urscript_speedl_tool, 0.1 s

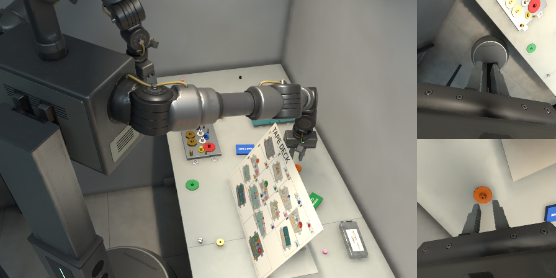R 339 1172 1044, 0 100 0, -100 0 1, 24. L -222 917 1133, 0 100 0, 68 0 -74, 19. Base. Camera 1231, 1 72 70, 100 -1 0

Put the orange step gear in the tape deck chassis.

speedl(in_tool([-0.002, -0.009, 0.004, -0.04, 0.00, -0.06]), a=5) # right
rq_move(199) # right
speedl(in_tool([0.000, 0.000, 0.000, 0.00, 0.00, 0.00]), a=5) # left
rq_move(212) # left
set_base([0.000, 0.000, 0.00])
